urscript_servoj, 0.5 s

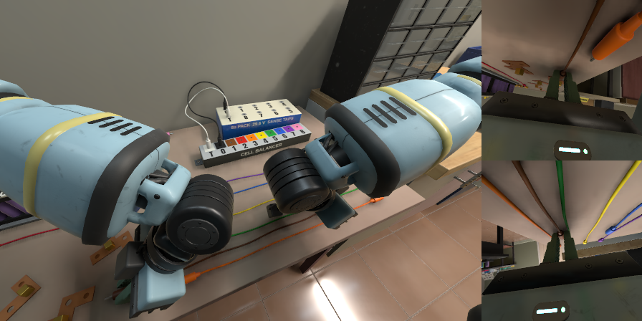R joints 152 25 -121 129 90 -106 -10, 421 -241 836, 20 -69 -70, 96 27 0, 10. L joints 149 12 -114 126 121 -102 28, 308 166 836, -18 69 -71, -97 -26 0, 11. Torso joints 266. Base. Camera 237 -9 1170, 71 -7 -70, -10 -99 0
servoj([2.6540, 0.4392, -2.1116, 2.2460, 1.5709, -1.8499, -0.1751]) # right
rq_move(231) # right
servoj([2.5954, 0.2117, -1.9840, 2.1963, 2.1171, -1.7809, 0.4933]) # left
rq_move(230) # left
set_torso([0.266])
set_base([0.000, 0.000, 0.0000])

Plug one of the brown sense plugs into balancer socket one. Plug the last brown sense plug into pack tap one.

servoj([2.6833, 0.4536, -2.0841, 2.2497, 1.6122, -1.8648, -0.1962]) # right
rq_move(255) # right
servoj([2.6237, 0.2276, -1.9551, 2.1988, 2.1464, -1.7994, 0.4885]) # left
rq_move(255) # left
set_base([0.000, 0.000, -0.0003])
